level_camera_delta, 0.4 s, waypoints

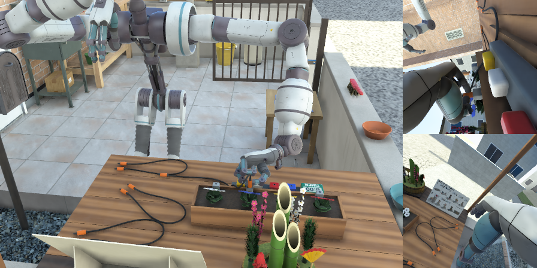R -312 360 1193, 0 100 -1, -19 -1 -98, 119, tips 21 -14 152, 30 130 154, 6 130 155. L 155 802 1040, -23 27 -93, 95 25 -16, 0, tips 16 -44 132, 28 -69 136, 9 -56 78. Camera 926, -1 50 87, 100 2 0

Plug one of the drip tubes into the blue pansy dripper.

R502501498500500500500 L501498500498500484500t509489495i503513493m500500500
